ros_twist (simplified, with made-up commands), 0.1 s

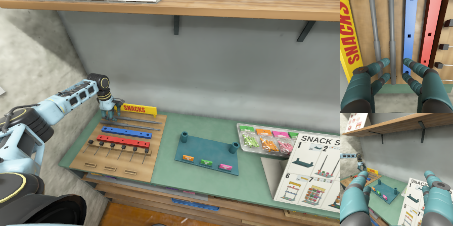R 331 -378 382, 74 67 -5, 67 -74 0, 112, tips 19 -66 131, 19 66 131, -19 66 131, -19 -66 131. L 507 490 102, 0 -1 -100, -99 -16 0, 26, tips 19 21 131, 19 -21 131, -19 -21 131, -19 21 131. Base. Head 20 46. Camera 127 28 663, 65 24 -72, 34 -94 0

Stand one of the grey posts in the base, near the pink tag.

right_twist: {linear: {x: 0.000, y: 0.000, z: 0.000}, angular: {x: 0.00, y: 0.00, z: 0.00}}
right_gripper: {position: 0.112}
right_thumb: {thumb_x: 0.000, thumb_y: 0.000, thumb_z: 0.000}
right_index: {index_x: 0.000, index_y: 0.000, index_z: 0.000}
right_middle: {middle_x: 0.000, middle_y: 0.000, middle_z: 0.000}
right_ring: {ring_x: 0.000, ring_y: 0.000, ring_z: 0.000}
left_twist: {linear: {x: 0.011, y: 0.026, z: -0.087}, angular: {x: 0.00, y: 0.00, z: 0.00}}
left_gripper: {position: 0.026}
left_thumb: {thumb_x: 0.000, thumb_y: 0.000, thumb_z: 0.000}
left_index: {index_x: 0.000, index_y: 0.000, index_z: 0.000}
left_middle: {middle_x: 0.000, middle_y: 0.000, middle_z: 0.000}
left_ring: {ring_x: 0.000, ring_y: 0.000, ring_z: 0.000}
cmd_vel: {linear: {x: 0.000, y: 0.000}, angular: {z: 0.00}}
head: {pan: 0.00, tilt: 0.00}
